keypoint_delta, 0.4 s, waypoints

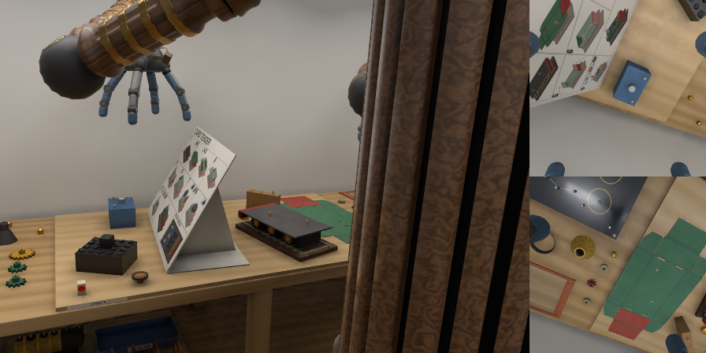R 394 204 1326, 0 100 0, -100 0 -10, 179, tips 0 -99 179, 146 0 158, 0 99 179, -146 0 158. L -308 153 1201, 0 100 0, -2 0 -100, 195, tips 0 110 179, 110 0 179, 0 -110 179, -110 0 179. Base. Camera 479, 1 25 97, 100 -5 0

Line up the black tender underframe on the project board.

R424534457480500522522500478t500509500m500493500 L499501499r500500500 B500500500
